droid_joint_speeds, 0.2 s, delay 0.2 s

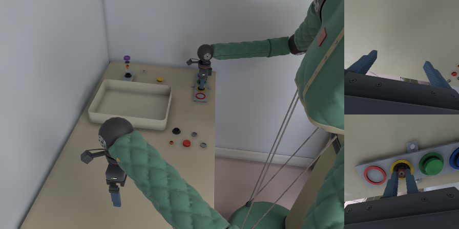R joints -16 46 -1 110 44 -89 15, 492 -525 839, -2 0 -100, 0 -100 0, 18. L joints 47 57 -54 108 68 -94 43, 716 368 1076, 0 0 -100, 0 -100 0, 110. Torso joints 916. Base. Camera 543 867 1803, 6 -75 -65, -99 -12 4

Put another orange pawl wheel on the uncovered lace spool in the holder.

[0.00, 0.00, 0.00, 0.00, 0.00, 0.00, 0.00, 0.93, 0.00, 0.00, 0.00, 0.00, 0.00, 0.00, 0.00, 0.00, 0.000, 0.000, 0.000, 0.00]
